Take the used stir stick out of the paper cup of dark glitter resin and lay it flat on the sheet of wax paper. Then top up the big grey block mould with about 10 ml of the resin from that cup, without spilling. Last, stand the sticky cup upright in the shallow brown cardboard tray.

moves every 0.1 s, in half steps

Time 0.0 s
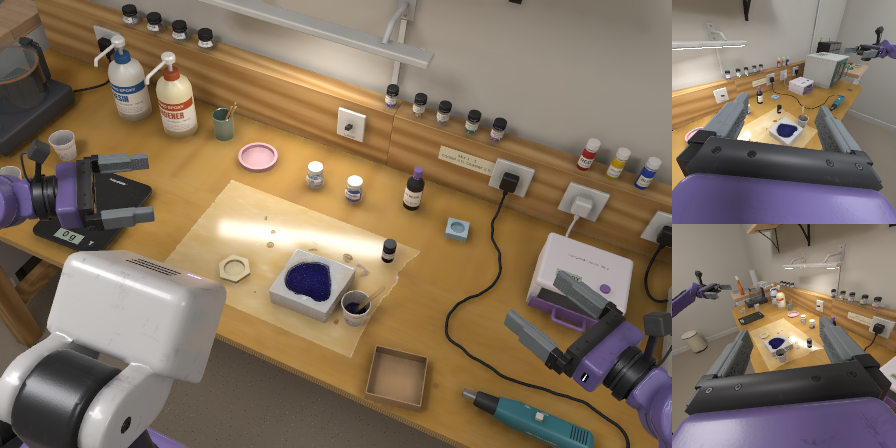C549 R576668367438507578578498563094e594674242 L435672415596507527526513404094e345696330

hold
L502498499
L504494501502502499500
L513486503505504497500e497484513
L522474506509506494500e495472522
L534462510510508491500e494458533
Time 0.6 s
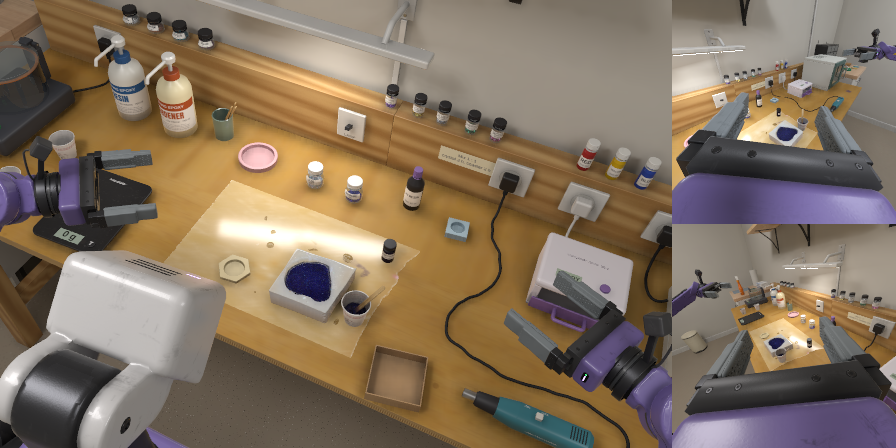C549 R576668367438507578578498563094e594674242 L437670415597505526525515404094e345694331

L545452513513508488500e497448544
L559444519515508486500e501434558
L571440527514508484500e505422567
L586440535514504484500e515412579
L599444544513500486500
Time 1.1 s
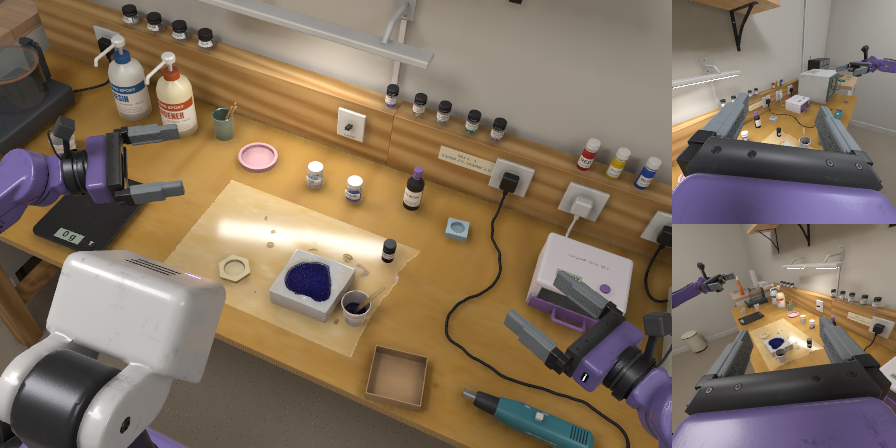C549 R576668367438507578578498562094e593674242 L450659419598493520521522405094e345681342

L613454553511496489500
L629472559509490494500
L643494563504486501500
L659524561501482510500
L672554554497482521500e609424605
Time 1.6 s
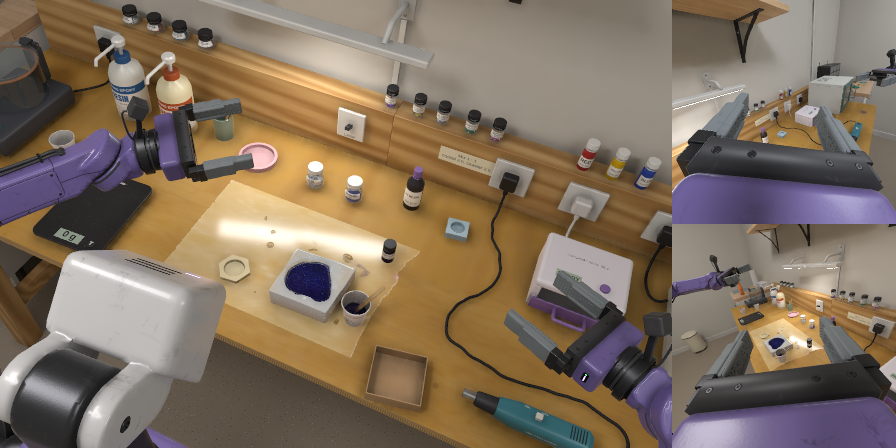C549 R576668367438507578578498562094e593674242 L476656431596491526527526407094e356662361

L682586536494484531500e624434601
L684616515492488541500e634446592
L681642489489494551500e646456583
L670668469483496560500e652470571
L641686460470492566500e644486559
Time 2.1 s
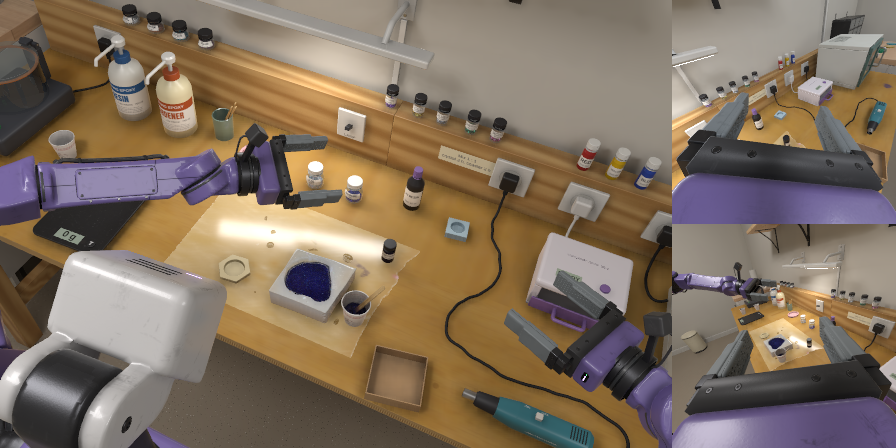C549 R576668367438507578578498562094e594674242 L510679433593520531526527407094e381651379

L604692454460488569500e630500546
L572686445454486568500e615514536
L546666438455486564500e600518525
L529644430458488559500e588518518
L520622426462492552500e576518513
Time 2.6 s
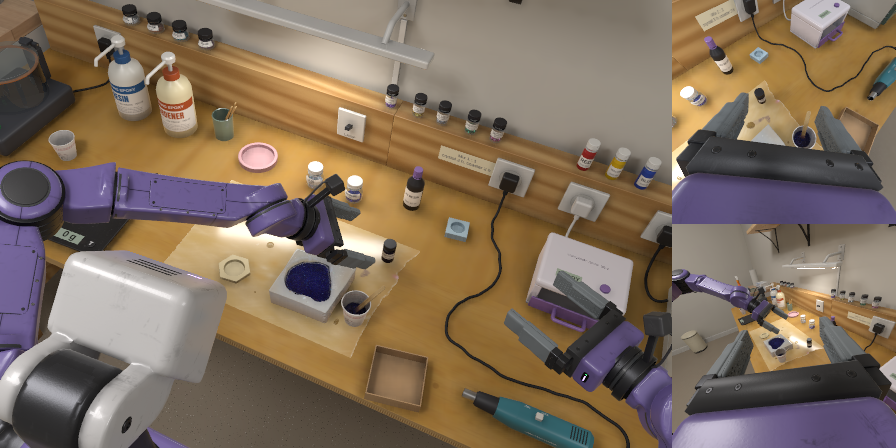C549 R576668367438507578578498563094e594674242 L523712422572564526525511404094e403653386

L511598427466496544500e565518510
L507578434472498536500e553516506
L503556448479500528500e540514504
L502536462486500518500
hold
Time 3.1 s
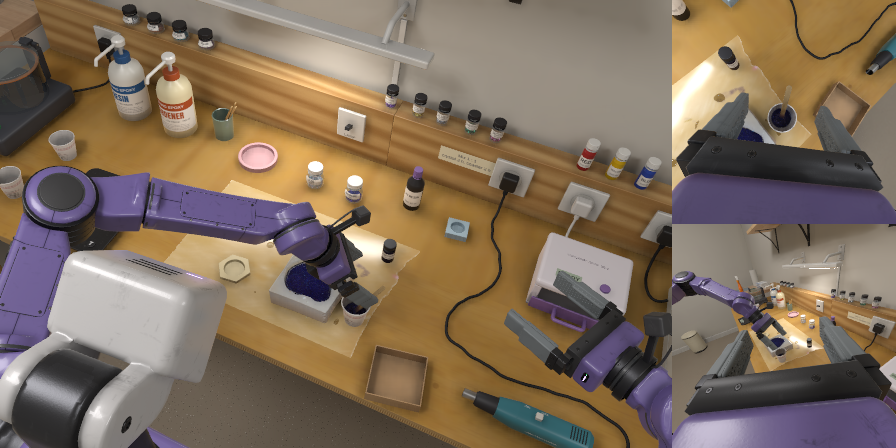C549 R576668367438507578578498563094e593674242 L524725411557581515525501403094e414656387

hold
hold
hold
L498500501500500500460
L500500500500500500460
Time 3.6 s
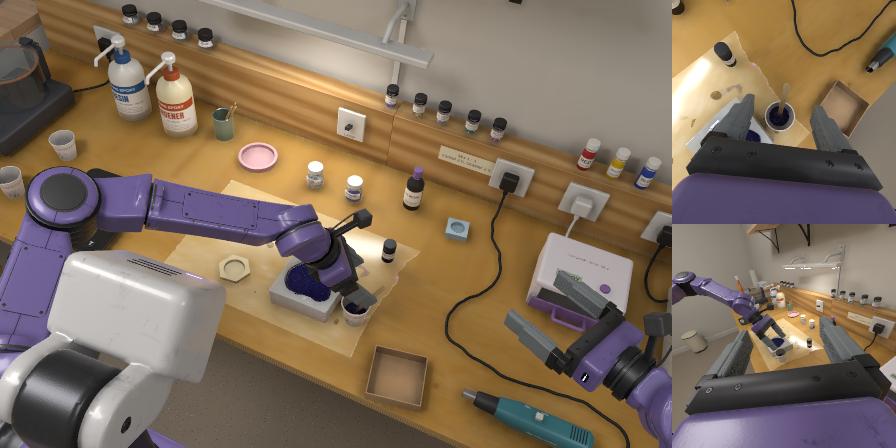C549 R576668367438507578578498563094e594674242 L524726410556582514525500403064e414656387

L500500500500500500465
hold
hold
hold
L502504499500500500490
L506510500500500500484
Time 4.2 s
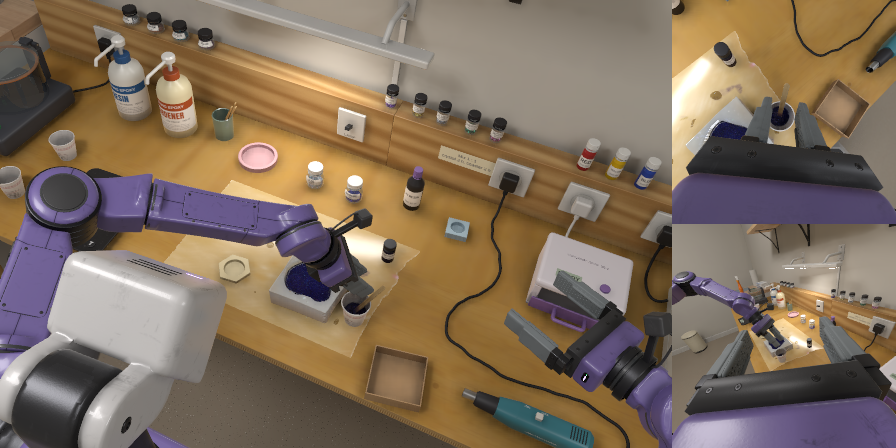C549 R576668367438507578578498563094e594674242 L524726410556582514525500403034e414656387

L513520503
L520530505
L526536505
L529540507
L526536505
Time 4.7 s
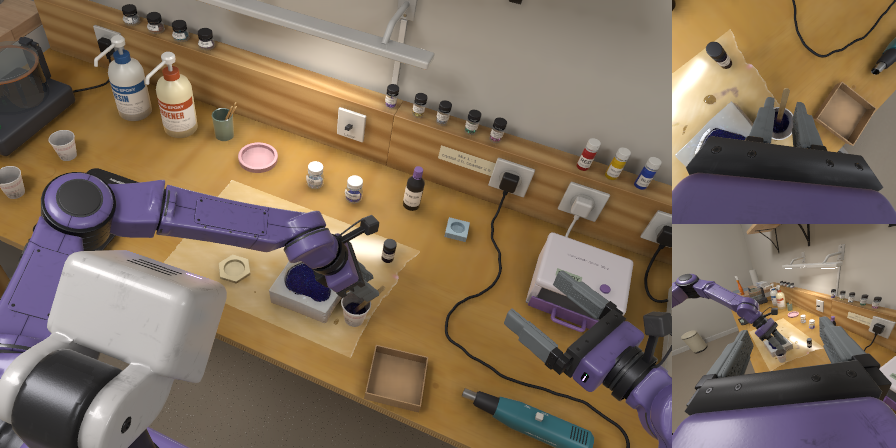C549 R576668367438507578578498563094e594674242 L528731411556582514525500403028e419660388

L522532505
L516522504
L509516502
hold
hold
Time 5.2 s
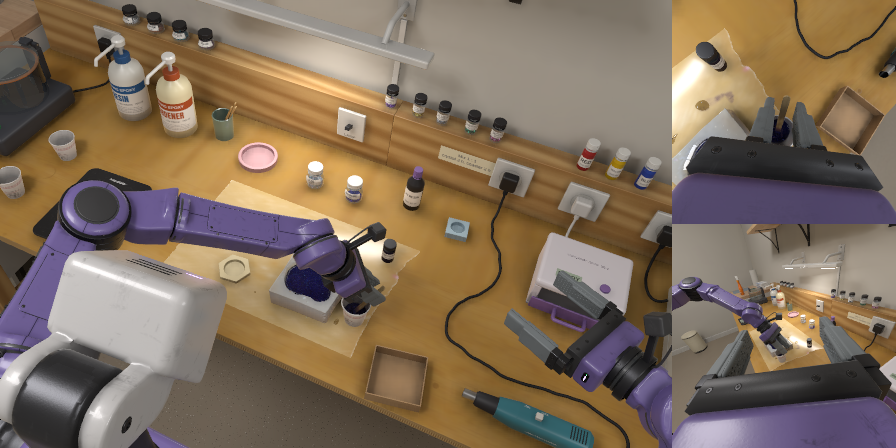C549 R576668367438507578578498563094e594674242 L531736412556582514525500403028e423663388

hold
L500500500
hold
hold
L500500500500500500472
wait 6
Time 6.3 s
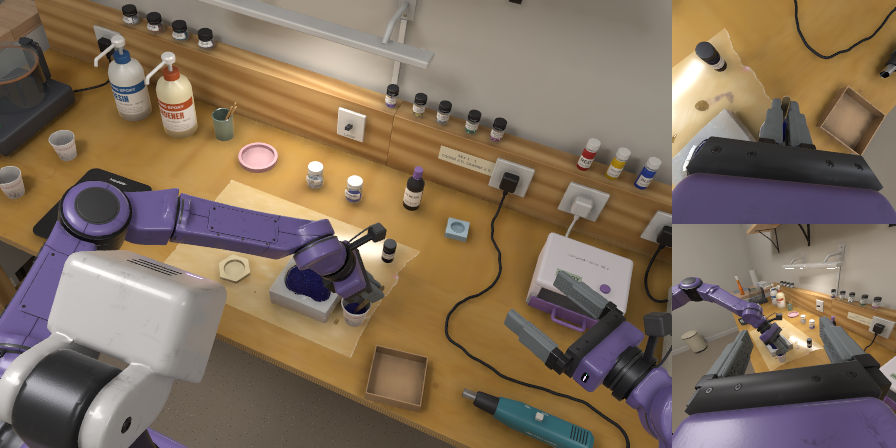C549 R576668367438507578578498563094e594674242 L531736412556582514525500403009e423663388

hold
hold
hold
L502494499
L502486501
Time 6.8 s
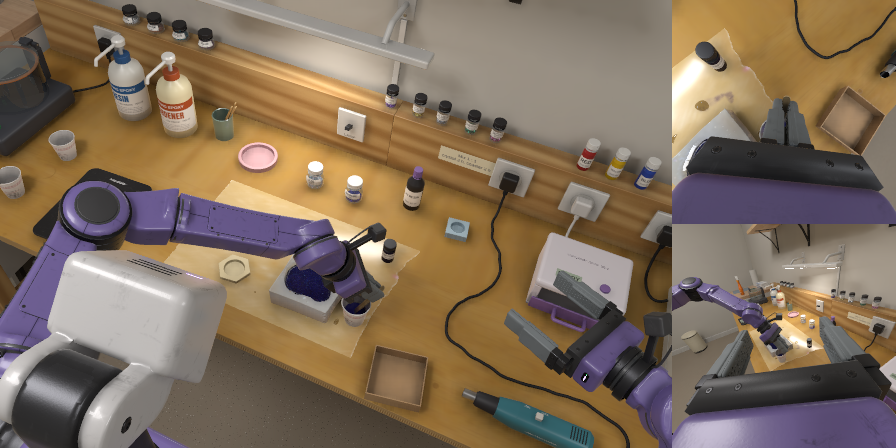C549 R576668367438507578578498563094e594674242 L531736412556582514525500403009e423663388

L507468502
L509450504
L505434503501502502500
L495430503500504506500
L472440505500508515500
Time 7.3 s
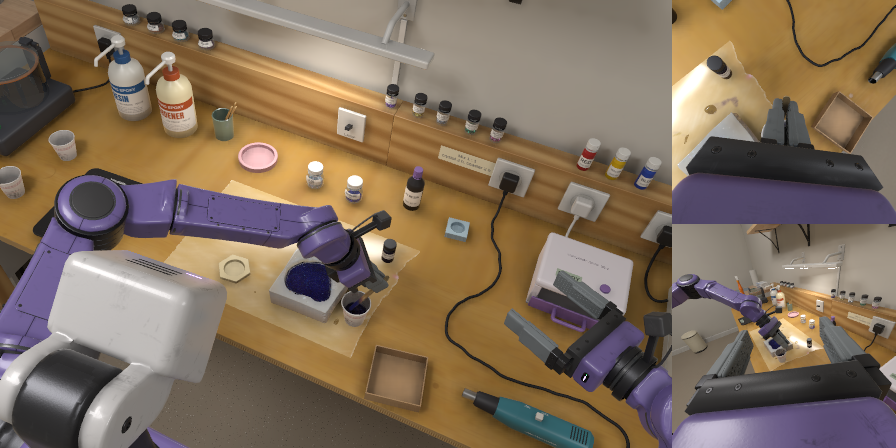C549 R576668367438507578578498563094e594674242 L532727412555582514524501403009e423659387

L448458506502514522500
L419486507502520531500
L398508506502526537500
L384522508503528541500
L378526508503530543500
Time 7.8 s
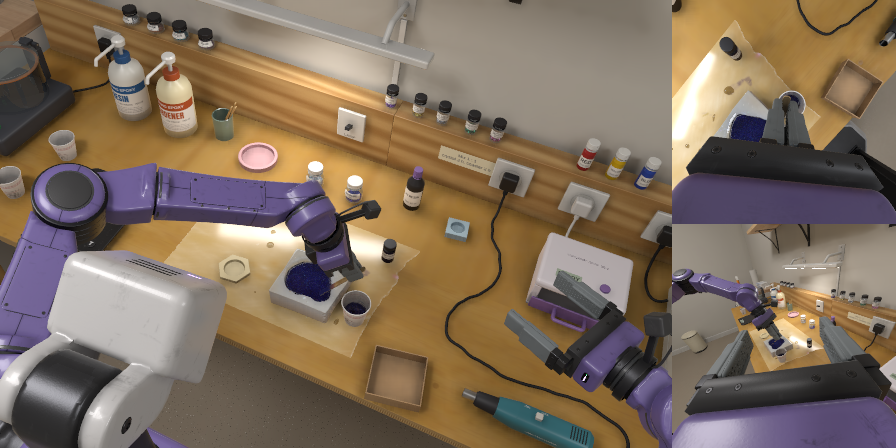C549 R576668367438507578578498563094e594674242 L518724414541591510511505401009e417653387

L374530509503530543500
L373530507502530545500
L372530509502530545500
L370528510502530545500
L371528512504530545500
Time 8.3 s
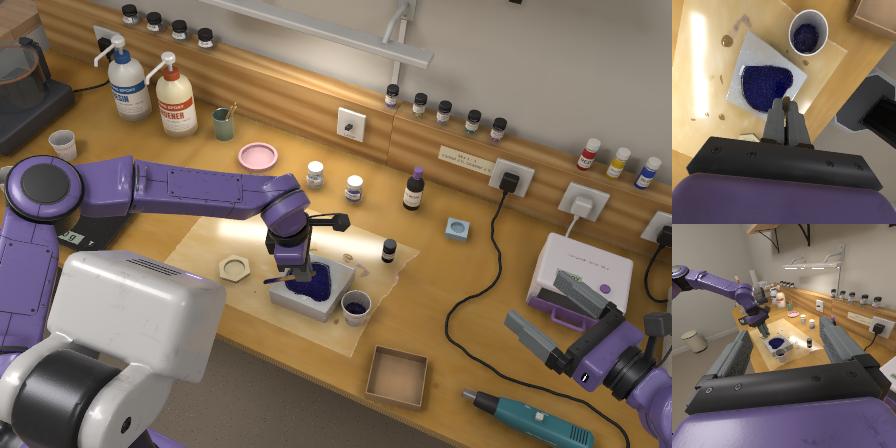C549 R576668367438507578578498563094e594674242 L494729416516599506490508401009e410649386

L372528509504530545500
L376532510504530545500
L387540510503530543500
L406554511503526541500
L427570507502524537500
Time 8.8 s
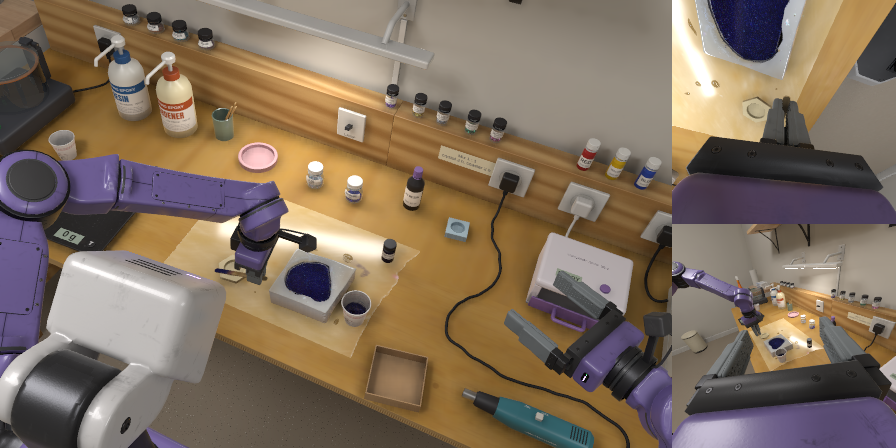C549 R576668367438507578578498563094e594674242 L472735418490599508469504405009e407646384

L453582504502518531500
L474586503502514522500
L488576501
L494560502502506506500
L498540499
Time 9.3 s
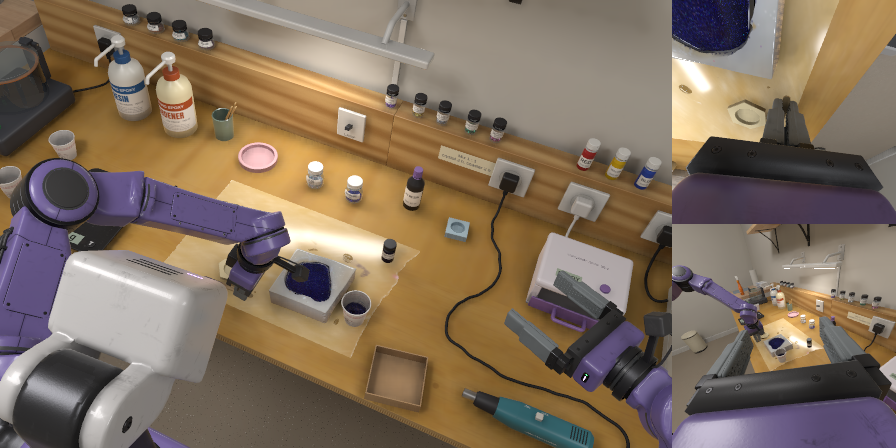C549 R576668367438507578578498563094e594674242 L466750418476597510460500408009e414651386

L498524501
L500512500
hold
hold
hold
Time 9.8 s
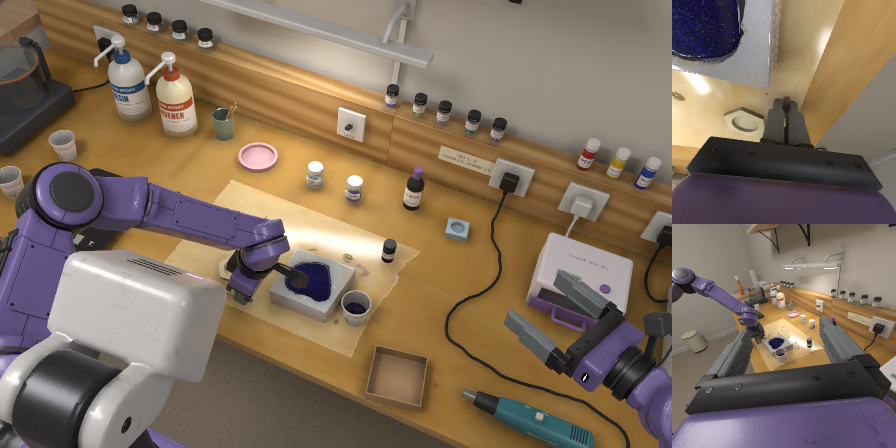C549 R576668367438507578578498563094e594674242 L465753418476596511459500409009e414653387

L500500500500500500513
hold
hold
hold
hold
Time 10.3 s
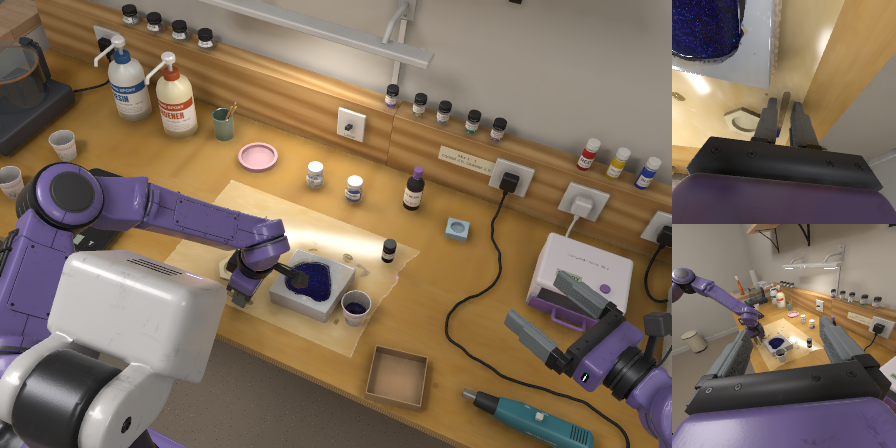C549 R576668367438507578578498563094e594674242 L465753418476596511459500409022e414653387

hold
L499492498
L499478498499498498500
L502454499498496494500
L504432499499492488509
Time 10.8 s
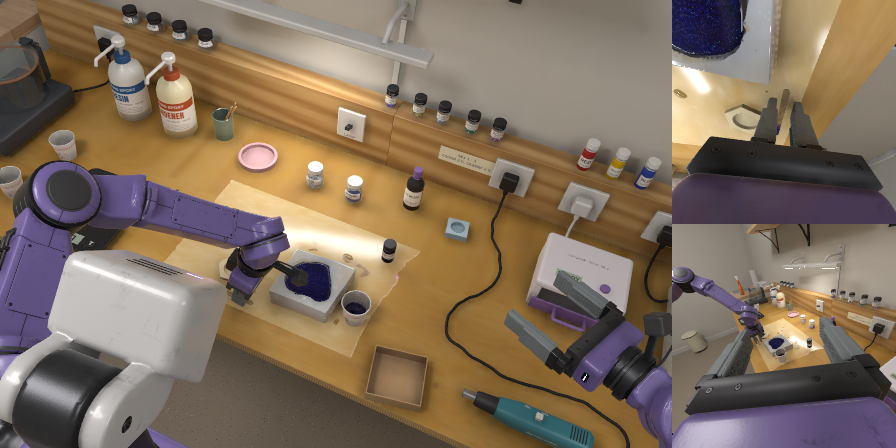C549 R576668367438507578578498563094e594674242 L466751418477597510460500408022e413652386

L514416498497488480500
L527412493496482470508
L549426489495478464500
L567448486493476458508
L585472484493474456500
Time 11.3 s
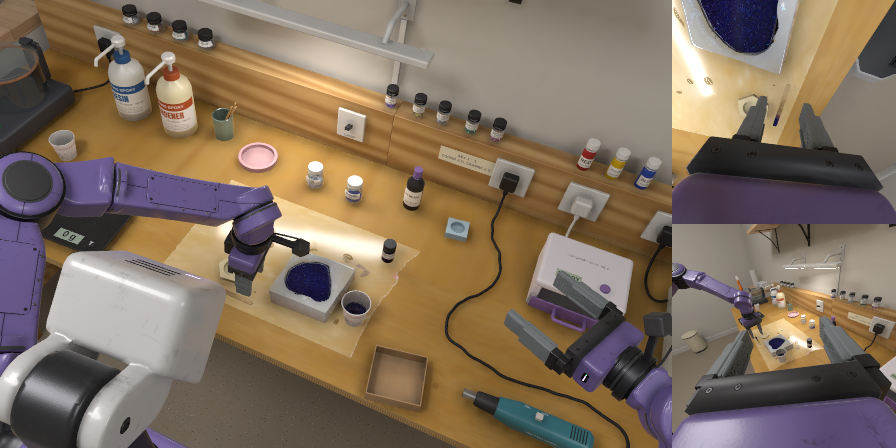C549 R576668367438507578578498563094e594674242 L472736417494600507471505404047e404647384

L596490481494474454508
L603498481494472454500e498530509
L606502480494472454508e503532510
L606502480493472452500e507534511
L606502480493474452508
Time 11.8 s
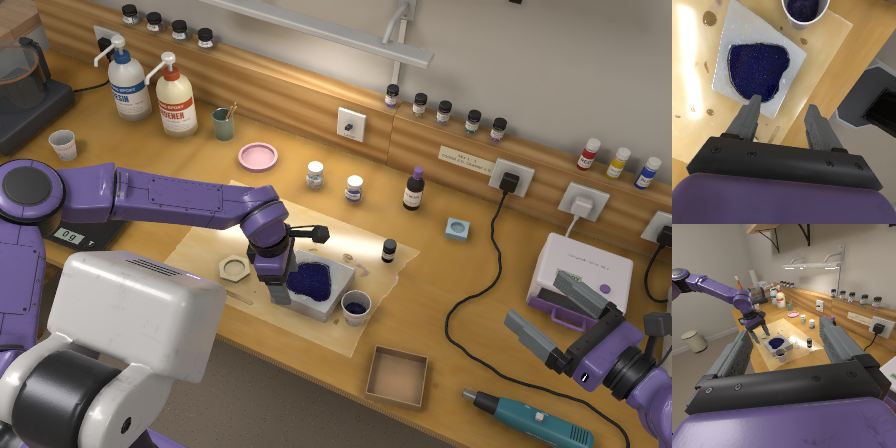C549 R576668367438507578578498563094e594674242 L491735413522597504490506401063e404652386

L606504480493474452500
L604502480493474452500
L599502482494476456500
L587500483495478460500
L569500486496482468500
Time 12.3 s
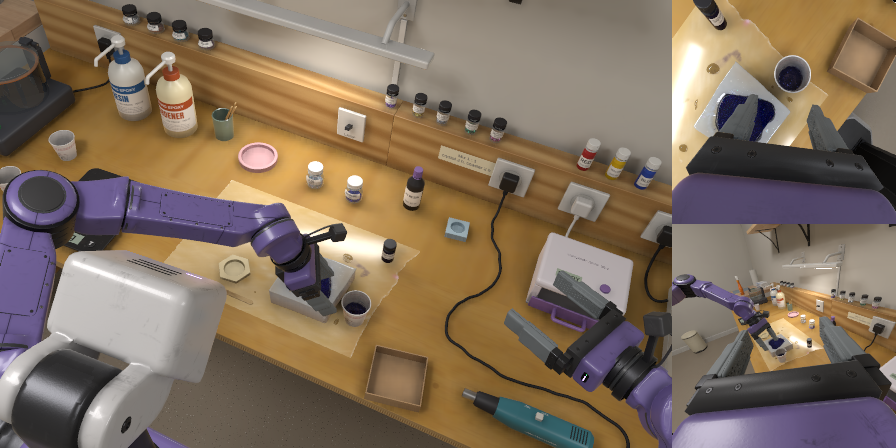C549 R576668367438507578578498563094e594674242 L510735410549587506508502400071e406659388

L549500491498488476500
L530500494
hold
hold
hold
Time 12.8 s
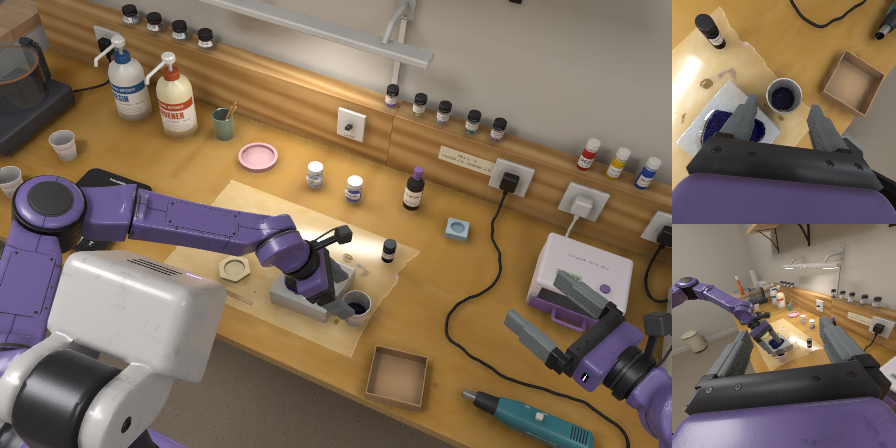C549 R576668367438507578578498563094e594674242 L516735409557582508514500401071e407662388

hold
hold
L502506501
L507512502
L513522503
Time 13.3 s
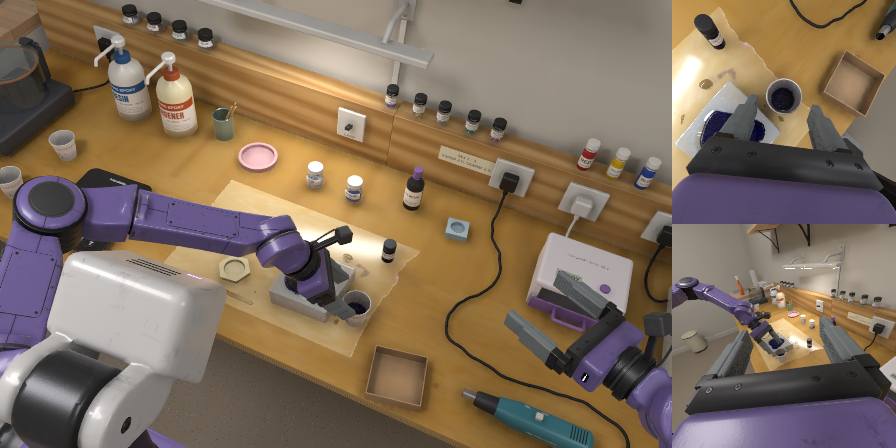C549 R576668367438507578578498563094e594674242 L517736409557582508514500401071e408662388

L521530503
L528540503
L530544504500498500500
L530542504
L526536503
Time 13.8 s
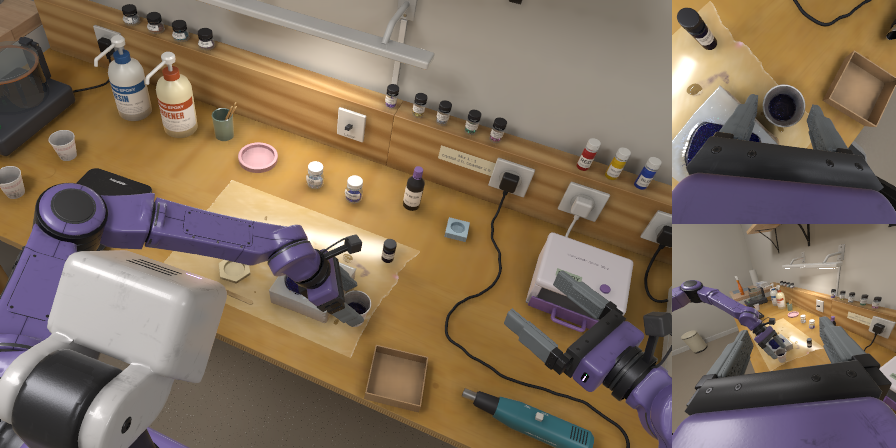C549 R576668367438507578578498562094e594674242 L521743410557582508514500401071e414666389

L518526504
L513518503
hold
hold
hold
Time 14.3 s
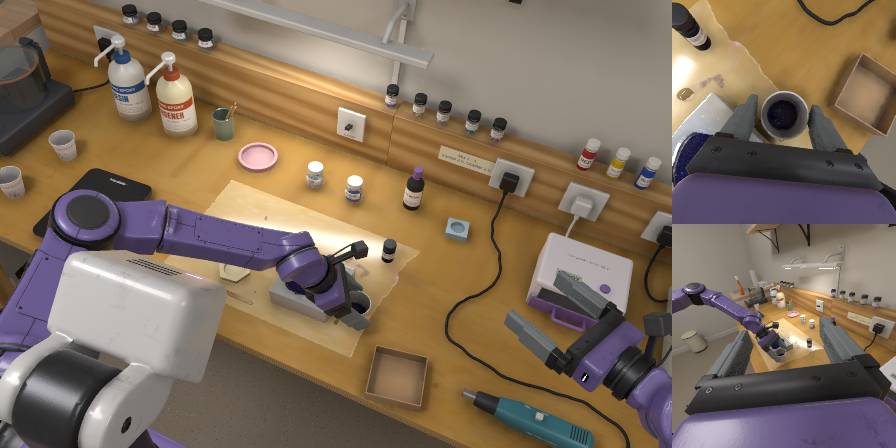C549 R576668367438507578578498563094e594674242 L524747410557582508514500401071e417669389

hold
L499500498500500500474
hold
hold
L498500501
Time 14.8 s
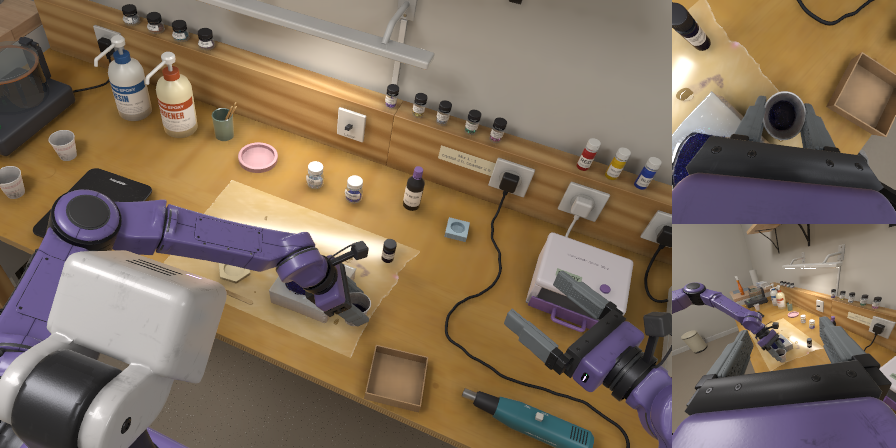C549 R576668367438507578578498563094e594674242 L524747410557582508514500401048e417669389

hold
hold
hold
L500494500
L500486500
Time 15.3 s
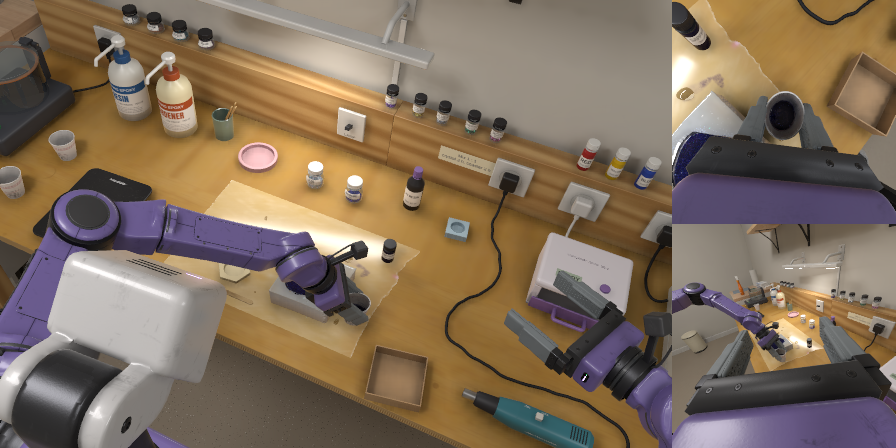C549 R576668367438507578578498563094e594674242 L524747410557582508514500401046e417669389

L500470500
L500454500
L493442504501504502500
L482436509500506506500
L461446519500512515500
